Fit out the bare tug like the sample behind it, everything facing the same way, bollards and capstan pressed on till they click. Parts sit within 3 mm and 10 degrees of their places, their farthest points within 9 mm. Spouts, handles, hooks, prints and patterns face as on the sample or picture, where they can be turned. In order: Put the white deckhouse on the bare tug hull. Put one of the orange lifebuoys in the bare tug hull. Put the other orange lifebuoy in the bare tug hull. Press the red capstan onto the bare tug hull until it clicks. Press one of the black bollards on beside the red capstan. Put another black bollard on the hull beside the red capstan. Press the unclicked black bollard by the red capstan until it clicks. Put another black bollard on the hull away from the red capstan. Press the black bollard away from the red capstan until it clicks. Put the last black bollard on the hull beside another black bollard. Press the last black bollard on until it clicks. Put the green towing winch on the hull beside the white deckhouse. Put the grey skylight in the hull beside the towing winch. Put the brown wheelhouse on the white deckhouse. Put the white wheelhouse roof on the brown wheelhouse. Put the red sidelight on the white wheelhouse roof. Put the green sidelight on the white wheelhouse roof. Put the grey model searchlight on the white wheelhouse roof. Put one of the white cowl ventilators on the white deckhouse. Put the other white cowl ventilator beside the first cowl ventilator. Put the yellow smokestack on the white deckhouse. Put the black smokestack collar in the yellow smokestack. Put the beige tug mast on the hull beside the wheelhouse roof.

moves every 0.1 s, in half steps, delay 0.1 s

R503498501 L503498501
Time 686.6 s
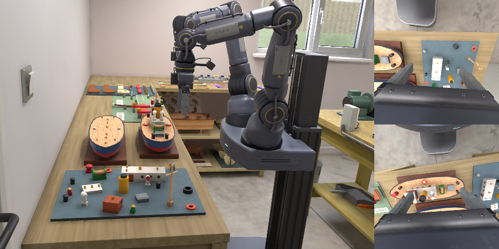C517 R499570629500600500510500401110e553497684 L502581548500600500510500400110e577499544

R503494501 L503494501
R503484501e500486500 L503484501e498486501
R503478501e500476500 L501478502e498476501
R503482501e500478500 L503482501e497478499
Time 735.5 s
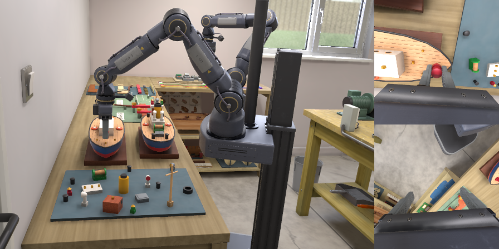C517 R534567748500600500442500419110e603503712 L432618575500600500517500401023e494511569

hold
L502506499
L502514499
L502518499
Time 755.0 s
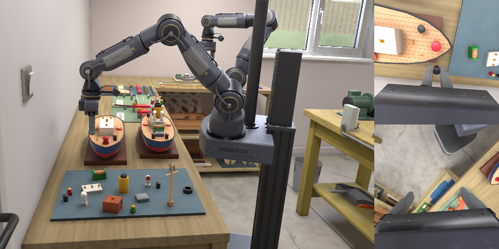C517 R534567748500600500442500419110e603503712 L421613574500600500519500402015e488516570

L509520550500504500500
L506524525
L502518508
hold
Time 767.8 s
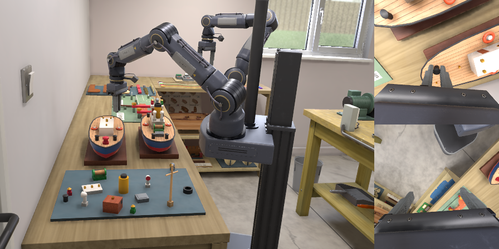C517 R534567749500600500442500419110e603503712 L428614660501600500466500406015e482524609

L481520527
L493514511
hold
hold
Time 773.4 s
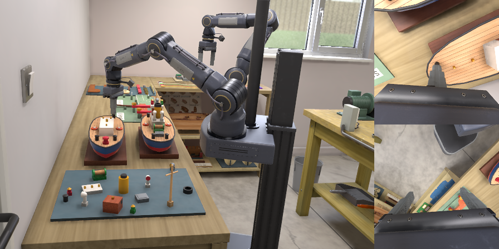C517 R535567748499600500442499419110e603503712 L423619665499600501465500406000e478534616

hold
L501524496
L501502496
L500482492
L501462483501500502533
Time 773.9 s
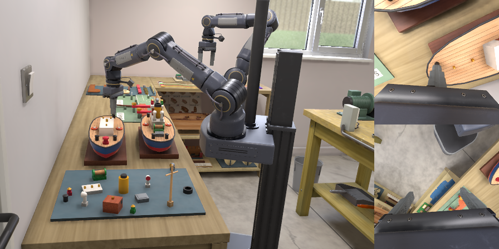C517 R534567749500600500442500419110e603504712 L423619665501600500465500406000e478534616

L500448454501496502500
L501448422501494502500
L500462398501492502500
L499474389501490504500
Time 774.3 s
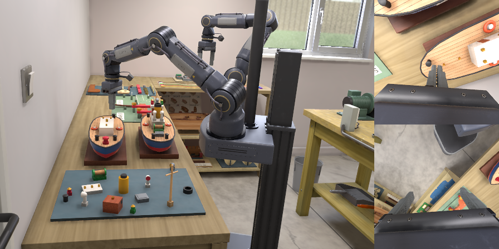C517 R534567749500600500442499419110e603503712 L423610654499600500468500405016e481523606

L498482385501488504500
L499486387501486502500e517468428
L500490385501486502500e518474430
L500492385499486504500e522476435
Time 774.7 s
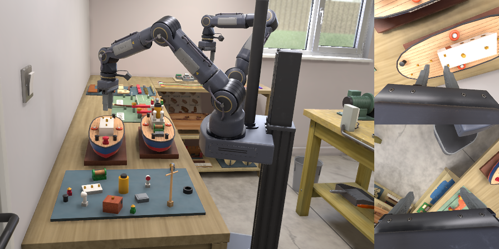C517 R534567749500600500442499419110e603503712 L422606634497600501475500403033e484517594

L499496387499486504500
L499496387501484504500
L497500384501484504500
L499502383499484504500
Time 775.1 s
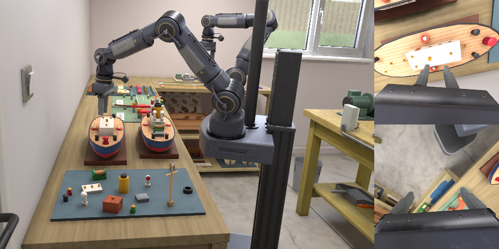C517 R534567749500600500442500419110e603503712 L421606611495600501485500401033e489513581

L498506385499484504500
L499508389501484504500
L499510387501484504500
L500512385499482504500
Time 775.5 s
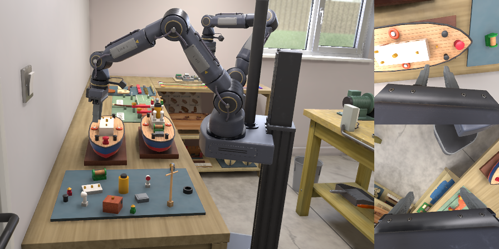C517 R534567749500600500442500419110e603503712 L420607588492600501496500400033e492511572

L499516389499484504500
L499518387499484503500
L499520387499484503500
L499522389499484504500
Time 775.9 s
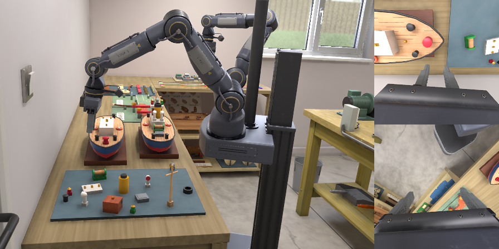C517 R534567748500600500442500419110e603503712 L419610565489599499508500400033e494513563

L500524391499484504500
L498524392499486504500
L500528391499486503500
L500530393499486504500
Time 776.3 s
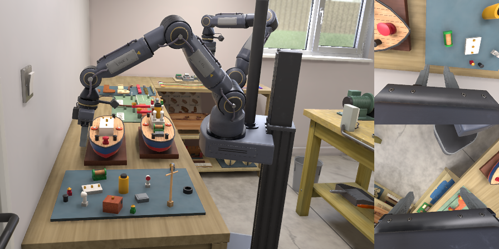C517 R534567748500600500442500419110e603503712 L418616539487599498520500402033e492519554

L500532393499486504500
L498534392497488503500
L497536396497488503500
L500540398499488503500
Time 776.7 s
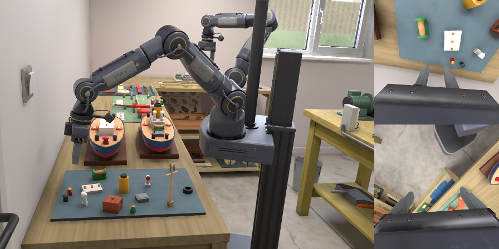C517 R534567748500600500442500419110e603503712 L417623517485599495529500404033e489529546

L501542408499492503500
L500542425499494503500
L499536450
L502528472
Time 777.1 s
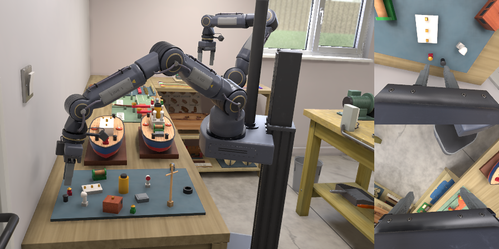C517 R534567748500600500442500419110e603503712 L417631501484599494535500406033e487538540

L501516489
hold
L502498499
hold
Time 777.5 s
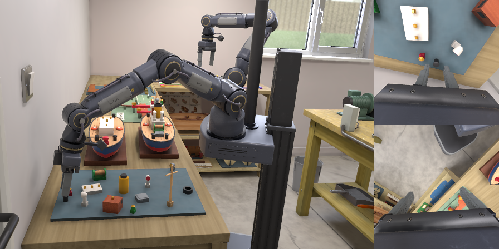C517 R534567748500600500442500419110e603503712 L417635497484599494535500406033e486543537

hold
L503498501
L503498503
L502498506
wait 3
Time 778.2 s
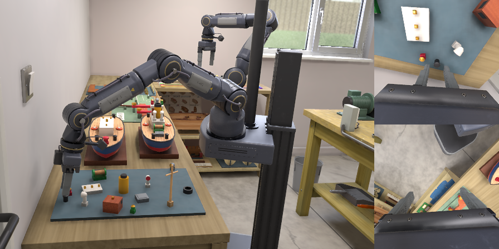C517 R534567748500600500442500419110e603503712 L417635497484599494535500406033e486542538

L503512501
L503526501
L502530499
L502520499
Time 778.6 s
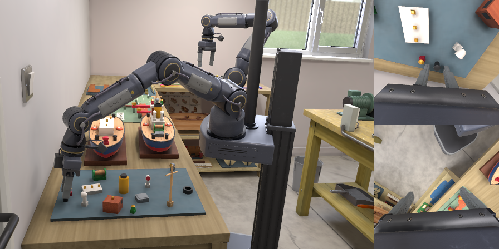C517 R534567748500600500442500419110e603503712 L417639497484599494535500406033e486544537

L502510499
L503506501
hold
hold
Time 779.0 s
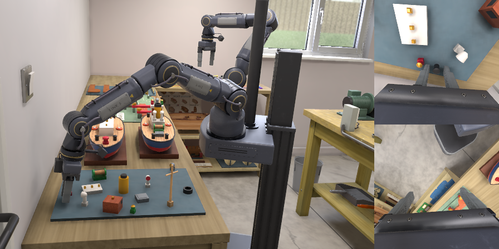C517 R534567748500600500442500419110e603503712 L417641497484599494535500406033e485546537

L503498501500500500467
hold
hold
hold
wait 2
